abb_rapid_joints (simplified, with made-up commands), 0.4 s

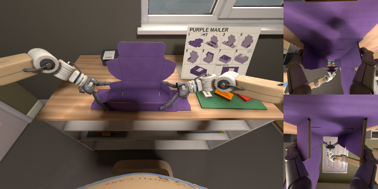R joints 78 41 -98 80 -19 41 -34, 465 -93 48, 1 93 -38, -100 2 0, 126, tips 0 -90 136, 0 88 138. L joints 90 41 -98 81 -50 30 -43, 467 170 28, 0 -67 -74, 100 0 0, 126, tips 0 85 139, 0 -80 142. Torso joints 389. Base. Head 0 50. Camera 111 0 473, 64 0 -77, 0 -100 0
T_ROB_R: MoveAbsJ [78.1,41.0,-98.4,79.8,-18.7,41.2,-33.9], v10, fine, tool0;
T_ROB_R: g_MoveTo 126.1;
T_ROB_R: Set_thumb [0.0,-90.3,136.1];
T_ROB_R: Set_index [0.0,87.8,137.7];
T_ROB_L: MoveAbsJ [90.0,41.5,-97.9,80.8,-50.1,30.2,-42.8], v10, fine, tool0;
T_ROB_L: g_MoveTo 126.1;
T_ROB_L: Set_thumb [0.0,85.0,138.6];
T_ROB_L: Set_index [0.0,-80.4,141.7];
Set_torso [388.6];
Set_base [0.0,0.0,0.0];
Set_head [-0.1,50.0];

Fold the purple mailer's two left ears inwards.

T_ROB_R: Set_thumb [0.0,-89.2,136.3];
T_ROB_R: Set_index [0.0,87.8,138.5];
T_ROB_L: MoveAbsJ [90.4,41.7,-98.0,80.8,-50.4,30.5,-42.9], v10, fine, tool0;
T_ROB_L: Set_thumb [0.0,83.3,139.5];
T_ROB_L: Set_index [0.0,-77.0,143.4];
Set_head [-0.2,49.9];
